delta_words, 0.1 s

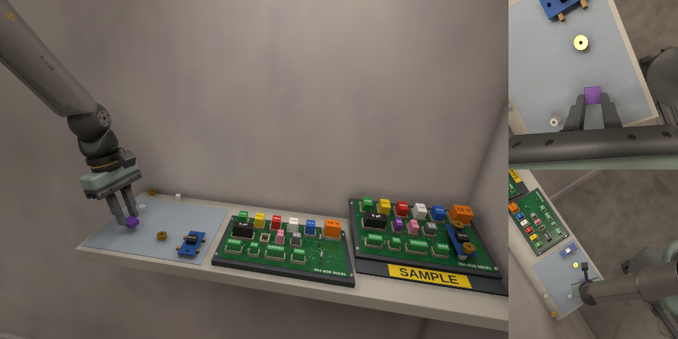R -269 363 583, 24 97 -1, -47 11 -87, 23. Base. Camera 401, 2 37 93, 100 -6 0

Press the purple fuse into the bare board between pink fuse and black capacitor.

R right 8 up 3 near 3 tipaway 13 cw 6 tipleft 7 close 23
